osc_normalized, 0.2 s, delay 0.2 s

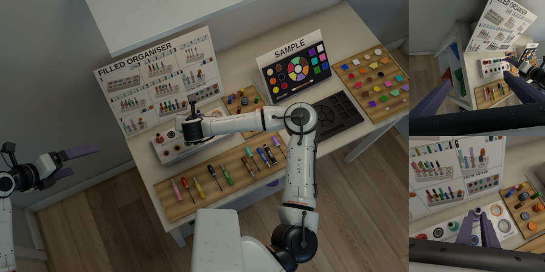R 560 -338 106, 41 -37 -83, -67 -74 0, 17. L 607 65 262, 9 -67 -74, -21 -74 64, 128. Base. Camera 105 -12 1284, 30 -23 -92, -62 -78 -1

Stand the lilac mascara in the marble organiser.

[-0.005, -0.001, 0.001, 0.000, -0.005, 0.000, 1.00, 0.000, 0.000, 0.000, 0.000, 0.000, 0.000, -1.00, 0.000, 0.000, 0.000]
